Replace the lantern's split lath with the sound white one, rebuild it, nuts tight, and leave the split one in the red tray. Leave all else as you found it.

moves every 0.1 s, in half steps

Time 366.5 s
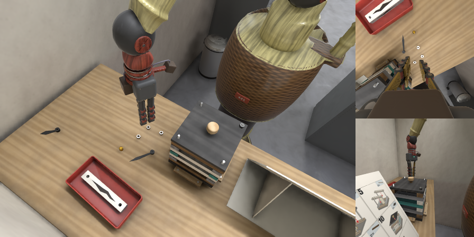C556 R480632345502600500445501584027e541483385

R455616508499406504500
R472612505499428504500
R488594502501458504500
R498574502500480502500
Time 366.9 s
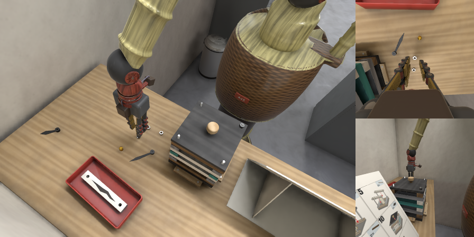C556 R474653346501600500415501552027e529499379

R502552500
R504536501
R504518501
hold
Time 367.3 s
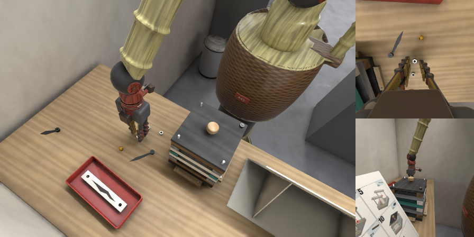C556 R474660346501600500414501551027e526505378

hold
R502496500
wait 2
R506496497
hold
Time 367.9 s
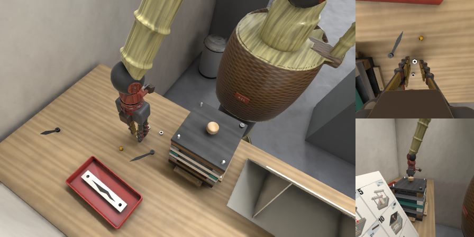C556 R474660346501600500414501551027e526505377

hold
hold
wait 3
R500506500
R500516502500500502479
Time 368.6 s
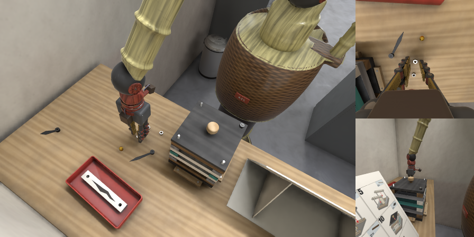C556 R474661345501600500414501551027e526506377

R502520502
R502516502
hold
R502500502
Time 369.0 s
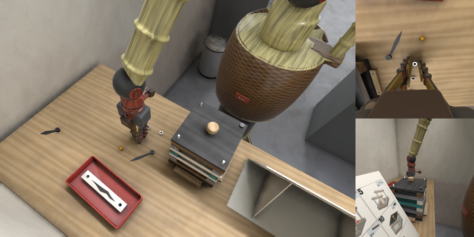C556 R474665346500600500414500551015e524509376

hold
hold
hold
hold
R502478500500498500500
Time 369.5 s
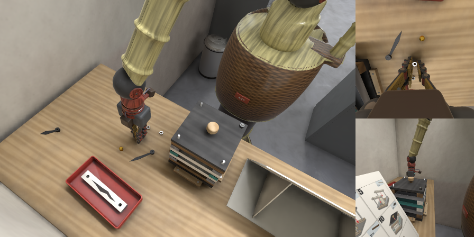C556 R474665346500600500414500551012e524508376

R504458499500494500500
R504436499500478500500
R506424501500458500500
R506410499500430500500
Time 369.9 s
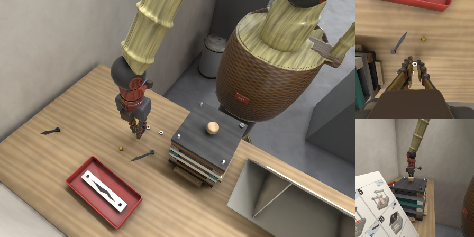C556 R475654346499600500407500537012e529500379

R508404497500410498500
R511400492502398498500
R516400489502396498500
R522402486502394500500
